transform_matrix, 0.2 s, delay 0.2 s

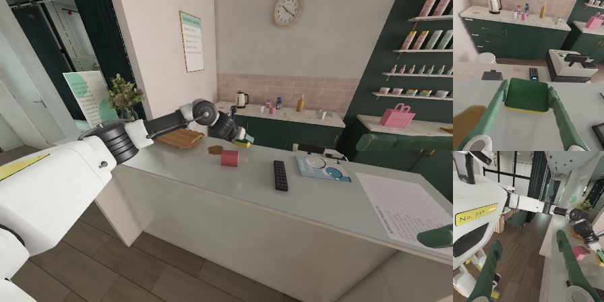R 390 -133 276, -26 94 -22, 89 32 33, 124. L 833 195 68, 80 -12 -58, -15 -99 0, 86. Camera 164 31 422, 79 29 -54, 35 -94 0
right matrix: -0.383 0.886 -0.260 0.390 0.110 0.323 0.940 -0.133 0.917 0.331 -0.222 0.276; gripper: 0.124
left matrix: 0.578 -0.148 0.803 0.833 -0.087 -0.989 -0.120 0.195 0.811 -0.001 -0.584 0.068; gripper: 0.086

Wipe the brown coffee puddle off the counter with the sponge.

right matrix: -0.383 0.886 -0.261 0.390 0.111 0.324 0.939 -0.133 0.917 0.331 -0.222 0.276
left matrix: 0.579 -0.139 0.804 0.827 -0.082 -0.990 -0.113 0.279 0.811 -0.001 -0.584 0.052; gripper: 0.085
